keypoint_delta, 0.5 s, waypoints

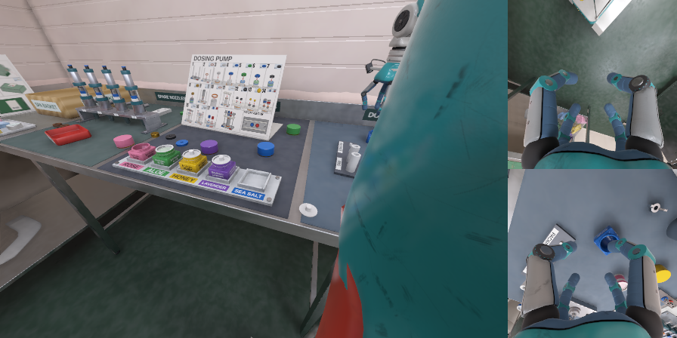R 405 148 564, 0 100 1, 89 1 -45, 62, tips 0 -38 123, 38 0 123, 0 38 123, -38 0 123. L -336 134 -115, -1 100 0, 81 1 -59, 59, tips 0 36 123, 36 0 123, 0 -36 123, -36 0 123. Base. Head -54 34. Camera 271, 0 57 82, 100 0 0

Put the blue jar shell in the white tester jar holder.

R538530509509501504494500495t500501500i500500500m500500500r500500501 L500500500503500498496500503t500500500i500500500m500500500r500500500 B500500500
